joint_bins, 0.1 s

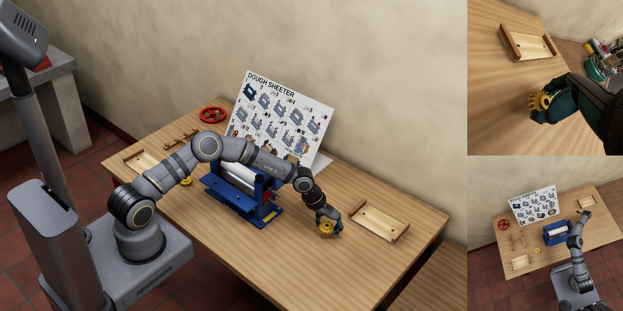R joints 2 67 -45 70 36 31 24, 557 -311 845, 0 11 -99, 40 -91 -10, 38, tips 13 14 105, 18 64 105, 3 65 105. Torso joints 573. Base. Camera -374 -855 2015, 54 56 -64, 70 -71 -3

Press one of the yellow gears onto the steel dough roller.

144 125 139 121 138 153 116 75 128 128 128 128 128 128 128 128 128 128 128 128 128
